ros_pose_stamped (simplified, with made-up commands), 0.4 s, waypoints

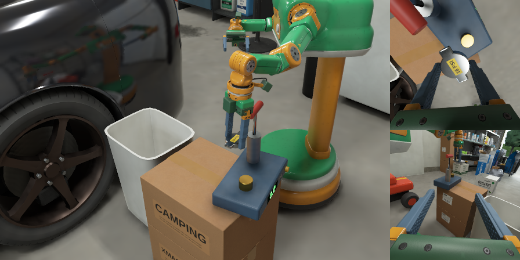R 270 -99 656, 6 100 -7, 100 -6 3, 80. L 324 525 647, 8 4 -100, -50 87 0, 55. Camera 403 1425 1294, 3 -83 -56, -100 -1 -5
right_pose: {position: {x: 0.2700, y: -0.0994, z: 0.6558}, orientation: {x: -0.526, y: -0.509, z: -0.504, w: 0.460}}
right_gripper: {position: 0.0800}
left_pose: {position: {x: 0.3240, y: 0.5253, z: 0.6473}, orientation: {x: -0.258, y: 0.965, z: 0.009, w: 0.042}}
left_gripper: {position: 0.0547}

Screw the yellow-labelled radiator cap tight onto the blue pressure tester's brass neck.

right_pose: {position: {x: 0.2704, y: -0.0989, z: 0.6162}, orientation: {x: -0.525, y: -0.509, z: -0.504, w: 0.460}}
left_pose: {position: {x: 0.3235, y: 0.5252, z: 0.6084}, orientation: {x: -0.258, y: 0.965, z: 0.009, w: 0.042}}
left_gripper: {position: 0.0449}
